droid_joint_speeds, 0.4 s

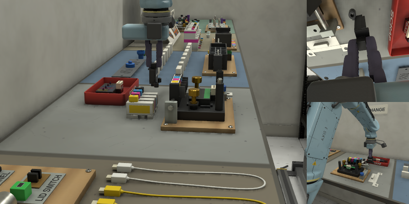R joints 9 22 1 98 -20 70 -117, 543 -69 948, 0 0 -100, 100 0 0, 11. Torso joints 399. Base. Camera 406 961 1141, 13 -95 -27, -99 -14 -1

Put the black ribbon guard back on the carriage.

[-0.10, -0.38, 0.04, 0.23, -0.07, 0.18, 0.09, 1.00, 0.000, 0.000, 0.000, 0.000]
